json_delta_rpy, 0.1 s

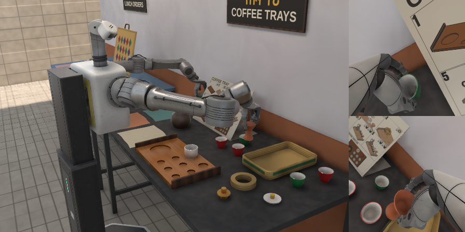R 641 -352 174, 0 -1 -100, 98 21 0, 48, tips 13 16 134, 26 80 135, 7 81 135, -11 47 60. L 856 319 116, 1 0 -100, -99 -15 -1, 49, tips 13 -17 134, 25 -82 135, 7 -83 135, -11 -46 61. Base. Camera -488 -1458 828, 50 79 -36, 84 -55 -4

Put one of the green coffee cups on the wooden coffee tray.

{"right": {"grip": 0.32}, "left": {"position": {"x": -13.5, "y": 6.5, "z": 11.7}, "grip": 0.33}}
